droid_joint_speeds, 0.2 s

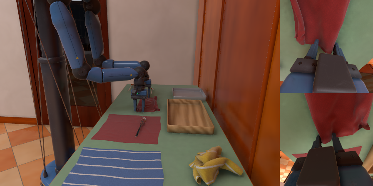R joints -27 6 84 0 -90 -63, 428 -38 15, 0 0 -100, 100 1 0, 38. L joints 1 -1 92 0 -91 -91, 428 224 14, 0 0 -100, -100 -1 0, 52. Torso joints 728. Base. Camera 597 -1183 468, -14 95 -29, 99 14 -1

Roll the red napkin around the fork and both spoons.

[0.00, 0.00, 0.00, 0.00, 0.00, 0.00, 0.68, 0.00, 0.00, 0.01, 0.00, -0.01, 0.00, 0.54, 0.000, 0.000, 0.000, 0.00]
